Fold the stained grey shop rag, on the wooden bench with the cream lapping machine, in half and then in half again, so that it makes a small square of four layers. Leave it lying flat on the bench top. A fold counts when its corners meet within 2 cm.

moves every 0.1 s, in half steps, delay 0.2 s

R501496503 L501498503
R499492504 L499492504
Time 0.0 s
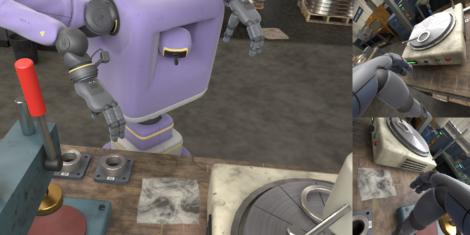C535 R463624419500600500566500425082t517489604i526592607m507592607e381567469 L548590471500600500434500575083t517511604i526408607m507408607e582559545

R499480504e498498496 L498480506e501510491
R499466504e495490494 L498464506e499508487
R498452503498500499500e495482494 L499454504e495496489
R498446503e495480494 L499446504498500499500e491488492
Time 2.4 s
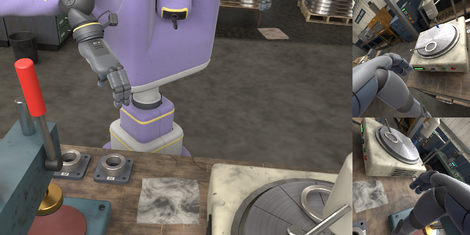C535 R469602418500600500558500419079t517494606i526589607m507589607e383565461 L548560470500600501434499575083t517511604i526408607m507408607e576550540

R554574496497528501500t500502501i500499500m500501500
R551576494497528501500t500509501i500494500m500498500
R549580492500530500500t500495498i500497499m500497499
R549580492500530500500t500496498i500497499m500497499
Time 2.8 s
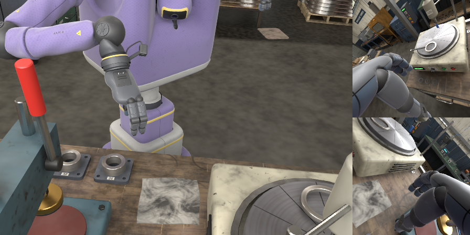C535 R481619416500600500539500408066t517502607i526583607m507583607e398589456 L548560471500600501434500575083t517511604i526408607m507408607e576549540

R546580493498528499500t500496498i500497499m500497499
R543580494498528499500t500500499i500495500m500495500
R541580494500528500500t500503500
R541584494500522500500t500504500
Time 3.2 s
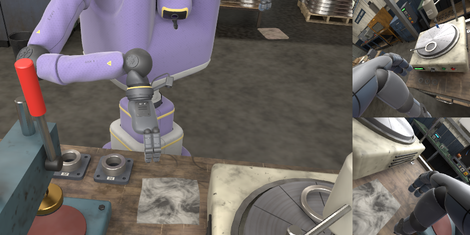C535 R491637413500600500518500402064t517500606i526580606m507580606e412604457 L548560470500600501434499575083t517511604i526408607m507408607e576549540

R538584495497514501500t500507501i500495500m500498500e554532513
R535584495497510501500t500514500i500491499m500495500
R535584495500508500500t500503500i500497500m500499500
R526562498t500497499i500502500m500502500
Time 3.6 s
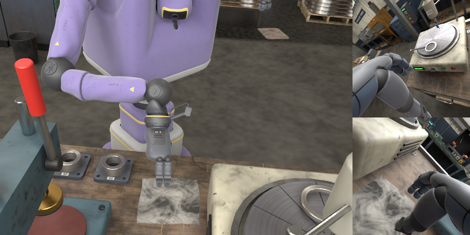C535 R500657411499600500503500400054t517505606i526574607m507575607e425613460 L548560470500600501434499575083t517511604i526408607m507408607e576549540

R511526502
R501502503498500499500i500503500m500503500
hold
hold
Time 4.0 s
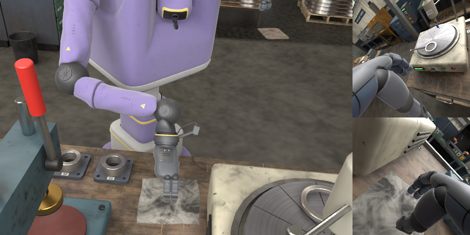C535 R504668411500600500501500400053t517506606i526575607m507575607e433617463 L548560470500600501434499575083t517511604i526408607m507408607e576549540

hold
R499494502
R499492502
R499492504
hold
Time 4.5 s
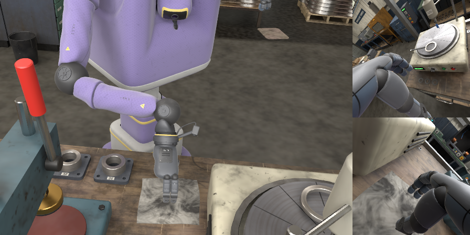C535 R504668411500600500501500400055t517504605i526575607m507575607e433618463 L548560471500600501434499575083t517511604i526408607m507408607e576549540

hold
hold
R501514503
R501532503
R501532503
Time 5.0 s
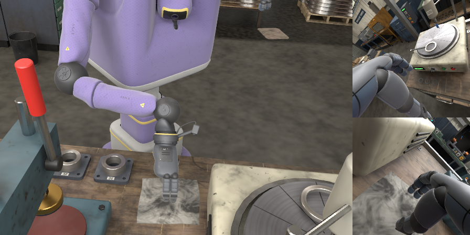C535 R504667411500600500500500400055t517504605i526575607m507575607e433617463 L548560471500600501434499575083t517511604i526408607m507408607e576549540

R501520503
R501512503
R499506502
hold
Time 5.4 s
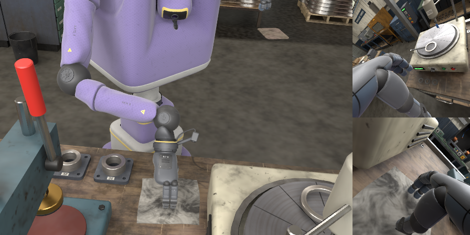C535 R504674411500600500501500400055t517504605i526575607m507575607e434619465 L548560470500600501434499575083t517511604i526408607m507408607e576549540

hold
hold
R499500504
R499504504
hold
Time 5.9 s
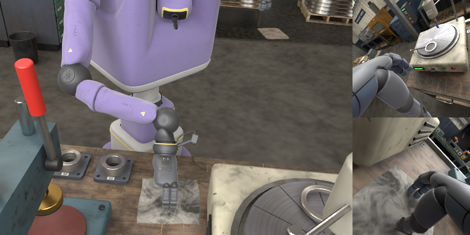C535 R504675411500600500501500400055t517504605i526575607m507575607e434619465 L548560471500600501434499575083t517511604i526408607m507408607e576549540

hold
R501504503
hold
Rt500501500
R499504509
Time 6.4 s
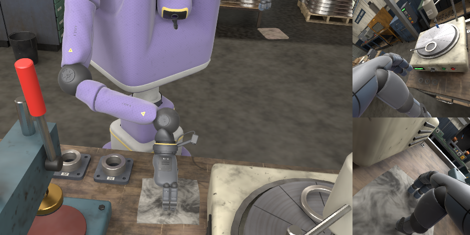C535 R504675410500600499500499400055t517504605i526575606m507575606e434620465 L548560471500600501434500575083t517511604i526408607m507408607e576549540

R502504528502502501500
R504504551502504501500t501501501
R503504563
R503504566501504498500e493514514
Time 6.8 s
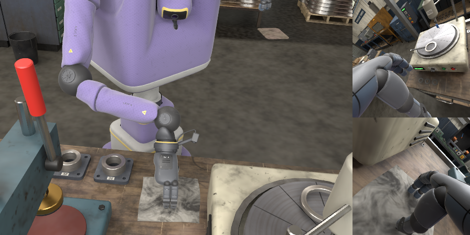C535 R505675414500600500499500400055t517505605i526576606m507576606e434620466 L548560470500600501434499575083t517511604i526408607m507408607e576549540

R504504564500504500500t500499500
R503504563500504500500
R504504564500504500500t500498500
R504504564502504501500
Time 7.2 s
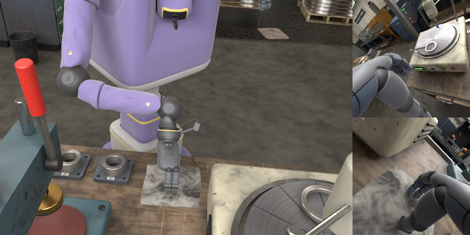C535 R506675426500600500497500400054t517506606i526576607m507576607e432623469 L548560471500600501434499575083t517511604i526408607m507408607e576550540

R504504564502504501500
R504502561500504500500
R502490543t500501500i500498500m500499500
R499478519499502502500t500506500i500495500m500497500
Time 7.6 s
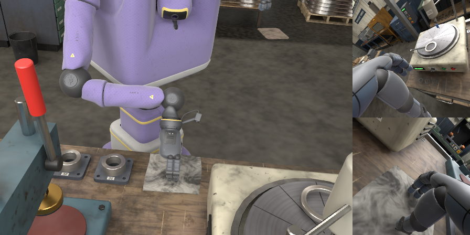C535 R507675439501600500494500400056t517505606i526576606m507576606e432627474 L548560471500600501434499575083t517511604i526408607m507408607e576550540

R499470512486500503500t500509500i500493500m500496500
R502470521474500502500t500499500i500501500m500501500
R502480533469500503500
R502488540469500503500e510508514
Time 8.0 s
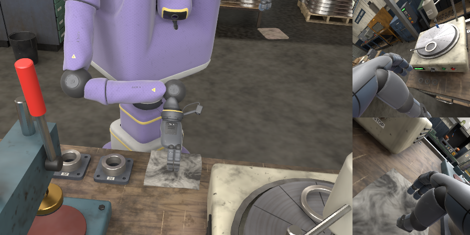C535 R507671443499600493493493400046t517510606i526572607m507572607e432628475 L548560470500600501434499575083t517511604i526408607m507408607e576550540

R501492547469500503500
R502494550467500502500
R502496550467500502500
R501500544469500503500e515518535
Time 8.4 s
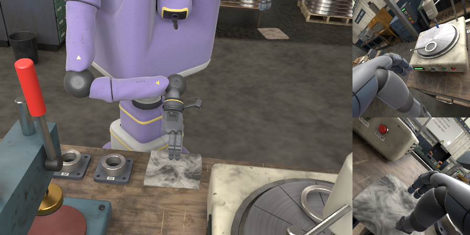C535 R507669452498595470494469405054t517505606i526575606m507575606e433630479 L548560471500600501434499575083t517511604i526408607m507408607e576549540

R501514534469502503500e515522545
R502530526469500503500e514522551
R502542508472500502500e511520551
R498546492476500500500e511516547
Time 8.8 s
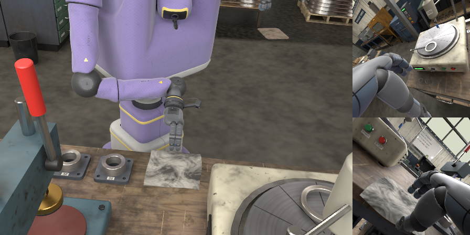C535 R507671459496585448494447415055t517505606i526575606m507575606e436634487 L548560471500600501434499575083t517511604i526408607m507408607e576549540

R496532478486500500500e507508522
R496510471
R498498479
hold
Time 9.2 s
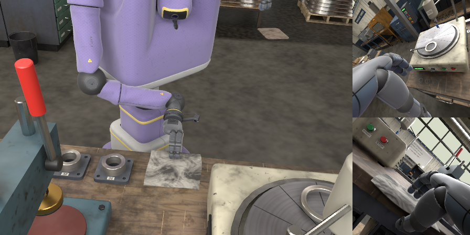C535 R507678456496577436495436424055t517505606i526575606m507575606e438637496 L548560471500600501434499575083t517511604i526408607m507408607e576549540

hold
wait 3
R499500502
hold
hold
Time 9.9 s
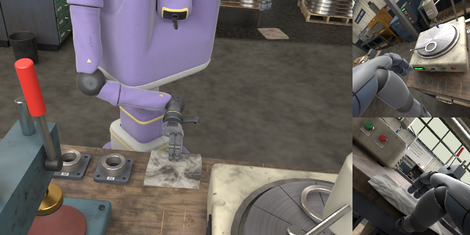C535 R507678454496577436495436423055t517505606i526575606m507575606e438637495 L548560471500600501434499575083t517511604i526408607m507408607e576549540

hold
R499490504t500501500i500498500m500499500
R499484504t500510500i500492500m500496500
R499484504t500503500i500495500m500495500
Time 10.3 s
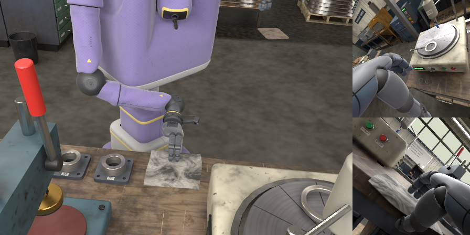C535 R507679454496577436495436423055t517505606i526575606m507575606e438637495 L548560471500600501434499575083t517511604i526408607m507408607e576549540

R499484504t500502499i500495500m500495500
R498484506t500502499i500496500m500496500
R500482507i500495500m500495500
R501482506t500504500i500495500m500495500
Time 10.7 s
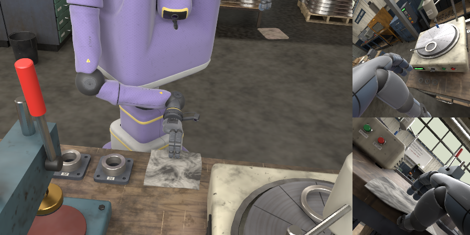C535 R507675455496577436495436423045t517510606i526570607m507570607e437637494 L548560471500600501434499575083t517511604i526408607m507408607e576549540

R501484506t500504500i500495500m500495500
R499488504t500504500i500495500m500495500
R498494506t500504500i500495500m500495500
R500498507t500504500i500496500m500496500
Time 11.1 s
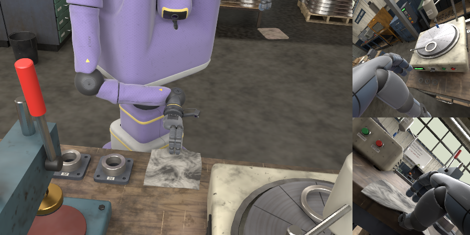C535 R507672456496577436495436423034t517514605i526564607m507564607e437637494 L548560471500600501434499575083t517511604i526408607m507408607e576549540

R500500507t500504500i500495500m500495500
R501500506t500504500i500496500m500496500
R501502506t500509500i500495500m500495500
R501502506t500504499i500497499m500498499
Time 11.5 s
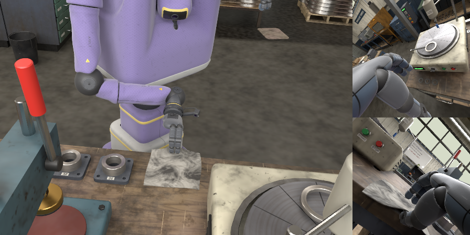C535 R507673457496577436495436423025t517518605i526558607m507558607e436637495 L548560471500600501434499575083t517511604i526408607m507408607e576549540

R498502506t501513497i500491497m500495498
R498500506t500503500i500495500m500495500
R498502506i500497501m500497501
R501502506t499499501i500498501m500498501
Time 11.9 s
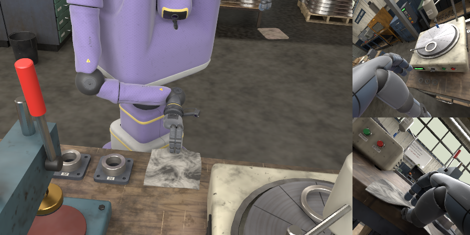C535 R507674458496577436495436423010t517527604i526553605m507553605e437637495 L548560471500600501434499575083t517511604i526408607m507408607e576549540

R501502506t500502501i500496501m500496501
Ri500495500m500495500
R497494501502500501500t500504500i500495500m500495500
R498476489514500500500t500505500i500495500m500495500
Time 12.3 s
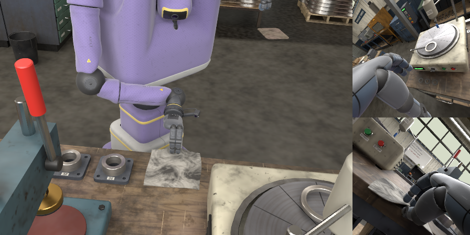C535 R507674459496577436495436424005t517528605i526549607m507549607e437638496 L548560471500600501434499575083t517511604i526408607m507408607e576549540

R497460476528500498500t500505500i500495500m500495500
R496456471536500498500t500505500i500495500m500495500e484488467
R496458471536500498500t500506500e489486466
R498460474536500498500t501509497i500494497m500496498
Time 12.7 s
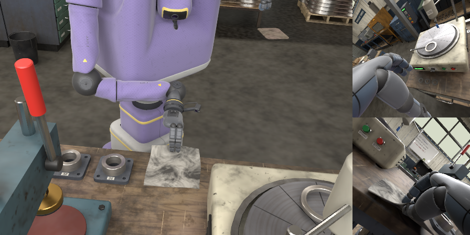C535 R507669455496585448494448415000t517530606i526544607m507544607e435637493 L548560471500600501434499575083t517511604i526408607m507408607e576549540

R499466477536500498500t503523491i500485491m500490495
R497470476537500496500t505534482i500477485m500486492
R497472476534500497500t505537480i500476484m500485492
R497478476534500497500t505536480
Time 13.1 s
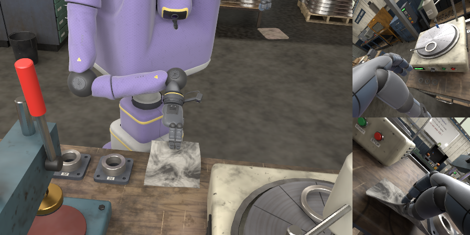C535 R507662450498596473494473404000t517531606i526543607m507543607e433634487 L548560471500600501434499575083t517511604i526408607m507408607e576549540

R497484476536500498500i500477484
R497490473536500498500
R498498472536500498500
R498500467536500498500
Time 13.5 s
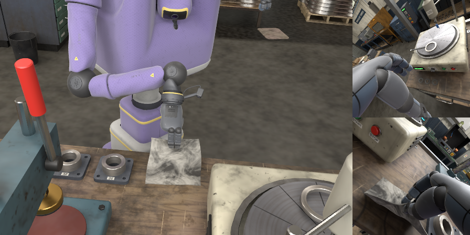C535 R506658445500600500493500400000t517533606i526542607m507542607e434632483 L548560471500600501434499575083t517511604i526408607m507408607e576549540

R497502466536500498500
R497504466536500498500
R497508466536500498500e520480468
R496514463535500495500
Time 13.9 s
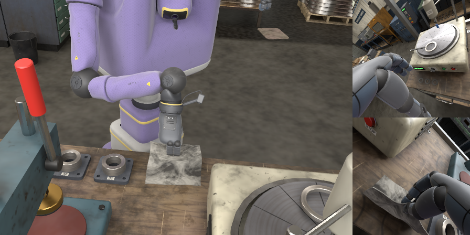C535 R506659438501596527493527404000t517533606i526542607m507542607e438630479 L548560471500600501434499575083t517511604i526408607m507408607e576549540

R496516463532500496500
R498510479520500499500
hold
hold
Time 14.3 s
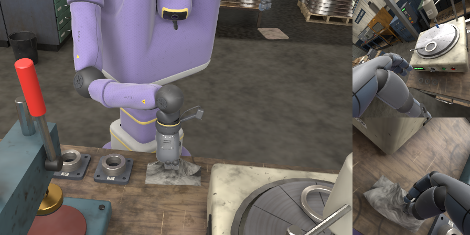C535 R505662431504586551494551414000t517533606i526542607m507542607e443625472 L548560470500600501434499575083t517511604i526408607m507408607e576550540

R501498503498500499500
hold
hold
hold
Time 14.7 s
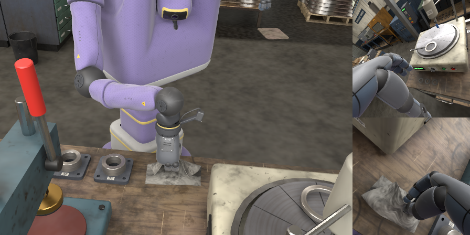C535 R506662430504586551494551414000t517533606i526542607m507542607e443625472 L548560471500600501434500575083t517511604i526408607m507408607e576549540

L499498504
hold
hold
hold
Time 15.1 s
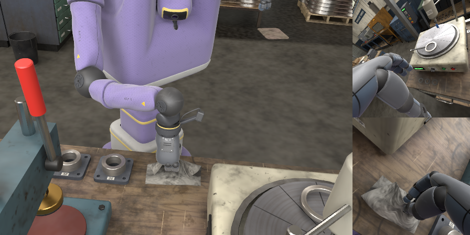C535 R506662430504586551494551414000t517533606i526542607m507542607e443625472 L548560471500600501434500575083t517511604i526408607m507408607e576550540

R499498502502498501500
R501506496506494499500
R502516489510492500500
R502522489512492501500
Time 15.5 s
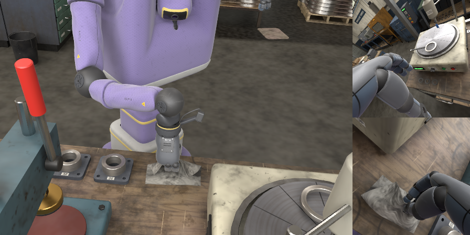C535 R505663430503585552495552415000t517533606i526542607m507542607e443625472 L548560471500600501434499575083t517511604i526408607m507408607e576550540

R504522491511492498500
R502522494508496498500
R501522496507498500500
R499524497504500501500
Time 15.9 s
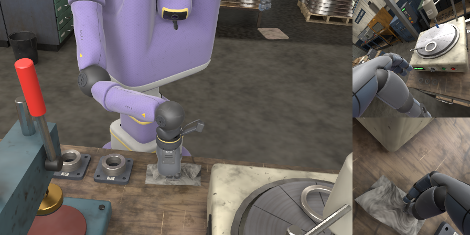C535 R506668427500580559500559420000t517533606i526542607m507542607e447623470 L548560471500600501434499575083t517511604i526408607m507408607e576550540

R498522499504500501500
R499512502
hold
hold
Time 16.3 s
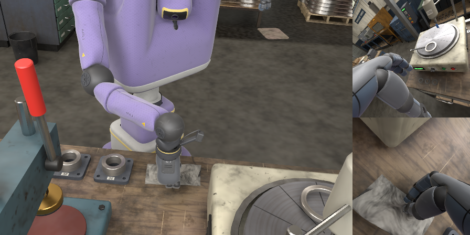C535 R506673427499578563500563422000t517533606i526542607m507542607e449622469 L548560471500600501434499575083t517511604i526408607m507408607e576550540

hold
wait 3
R499494502t504532482i500478484m500487492
R499492502t502519491i500490492m500496496
R501492503t501500498i500507498m500509499
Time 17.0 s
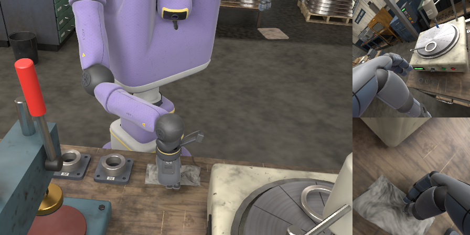C535 R506673427499578563500563422000t517533606i526542607m507542607e449621469 L548560471500600501434499575083t517511604i526408607m507408607e576550540

R501492503t500490500i500515500m500513500
R501492503t500488501i500514500m500511500
R499492502t500489501i500510500m500509500
R498494499t500495500i500504499m500503499
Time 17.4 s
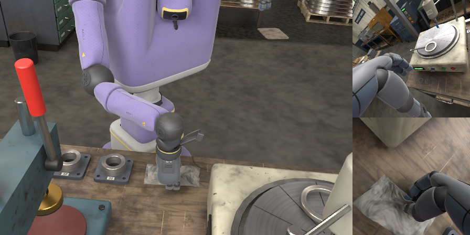C535 R506673427499578563500563422001t517533604i526549607m507549607e449621469 L548560471500600501434499575083t517511604i526408607m507408607e576550540

R499494494t500499500i500501500m500501500
R498492489
R499488484498500499500
R499480480488500499500
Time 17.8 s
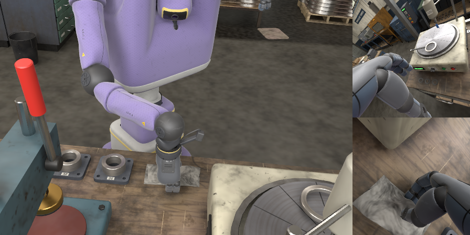C535 R506672426500578563500563422019t517523605i526558606m507558606e449621468 L548560471500600501434499575083t517511604i526408607m507408607e576550540

R498472482478498500500t500498500i500502500m500502500
R499476497480486498500
R502482511482474497500t500495500i500504500m500504500
R501484516483468496500
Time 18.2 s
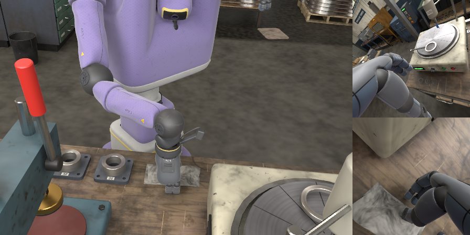C535 R506668421500583556501556417019t517523606i526558607m507558607e448620467 L548560471500600501434499575083t517511604i526408607m507408607e576550540

R503484514483468496500t500495500i500505500m500505500
R501488516483468496500
R500488514483468496500t500496500i500504500m500504500
R501492516486468495500t500497500
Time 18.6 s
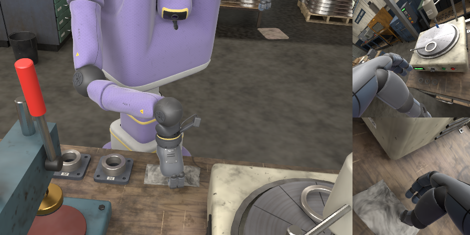C535 R506665423491589544521545413028t517519606i526562607m507562607e443622468 L548560471500600501434499575083t517511604i526408607m507408607e576550540

R503494514487466494500t500497500i500502500m500502500
R503496514488466492500
R501496513491466492500t500498500i500501500m500501500
R500496514494466491500
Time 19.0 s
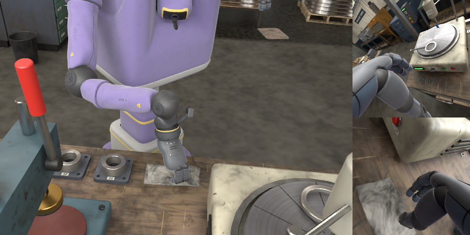C535 R506664425485594531544534417035t517515606i526566607m507566607e437623469 L548560471500600501434499575083t517511604i526408607m507408607e576550540

R499496512495466489500i500501500m500501500
R499498512495466489500
R501498513492466490500t500499500i500501500m500501500
R500498514492466490500
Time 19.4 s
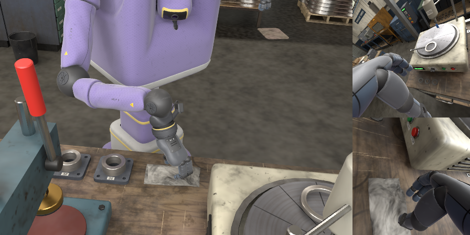C535 R506664427485597521567526430038t516513606i526567607m507567607e431623469 L548560471500600501434499575083t517511604i526408607m507408607e576550540

R500500514494466491500t500498500i500502500m500502500
R501500513494466491500
R501500513494466491500
R499502512494466491500
